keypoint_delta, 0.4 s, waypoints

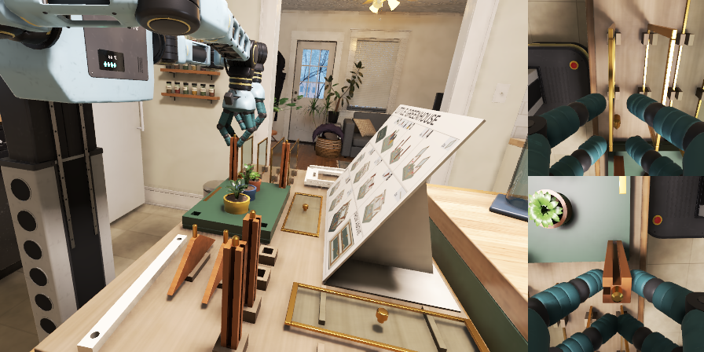R -64 144 761, -2 100 -1, -97 -2 23, 12, tips 19 -14 131, 19 15 131, -19 7 128, -19 -5 128. L -39 122 912, 0 100 -7, 97 -2 -22, 14, tips 19 15 131, 19 -15 131, -19 -15 131, -19 15 131. Base. Camera 295, 2 30 95, 100 -7 0

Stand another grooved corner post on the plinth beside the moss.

R501501498506499502492499505t500496500i500505500m500505500r500495500 L491513496513500513504501515t500500500i500500500m500500500r500500500 B500500500
